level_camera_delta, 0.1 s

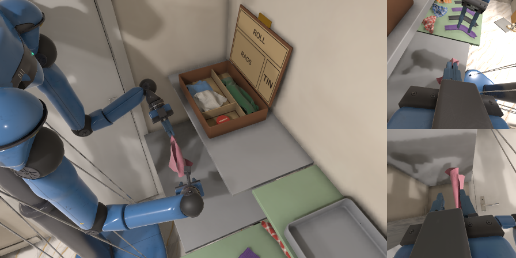R -71 932 523, -11 70 71, -96 11 -25, 40. L -143 871 731, 42 62 -67, -88 8 -47, 2. Base. Camera 1196, -4 75 65, 100 5 0

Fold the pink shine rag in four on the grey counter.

R500523502512497508500 L496492503506501501504 B500500500
